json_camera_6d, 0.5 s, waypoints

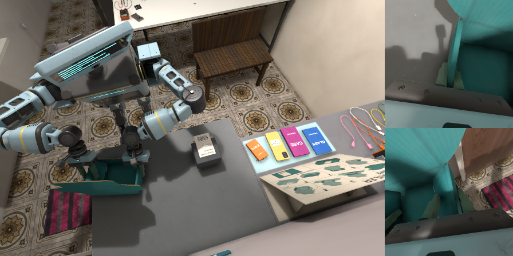R -461 221 817, 17 90 40, -98 12 16, 44. L -244 218 850, 6 89 45, -100 5 4, 9. Base. Camera 862, -4 -49 -87
{"right": {"position": [-0.461, 0.221, 0.817], "rotation": [-0.095, 0.421, -0.902, -0.980, 0.117, 0.158], "gripper": 0.044}, "left": {"position": [-0.244, 0.218, 0.850], "rotation": [-0.010, 0.450, -0.893, -0.998, 0.049, 0.036], "gripper": 0.009}, "base": [0.000, 0.000, 0.000]}

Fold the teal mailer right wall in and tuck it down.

{"right": {"position": [-0.466, 0.236, 0.834], "rotation": [-0.018, 0.420, -0.907, -0.997, 0.056, 0.046], "gripper": 0.025}, "left": {"position": [-0.244, 0.223, 0.860], "rotation": [-0.018, 0.450, -0.893, -0.998, 0.041, 0.040], "gripper": 0.007}, "base": [0.000, 0.000, 0.000]}
